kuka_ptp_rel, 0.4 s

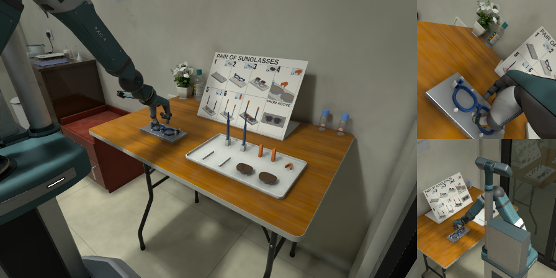R joints -93 30 118 -7 -1, 14 546 45, 1 5 -100, -7 100 5, 22, tips 15 21 125, 15 73 125, 6 43 74. Torso joints 516. Base. Camera 689 -10 433, -55 69 -48, 79 62 -2

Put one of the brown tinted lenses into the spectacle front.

PTP_REL {A1 2.48, A2 -4.99, A3 4.05, A4 3.06, A5 0.92}
GRIP(33.7)
SET_thumb({thumb_x 0.0, thumb_y -1.9, thumb_z 0.0})
SET_index({index_x 0.0, index_y 2.0, index_z 0.0})
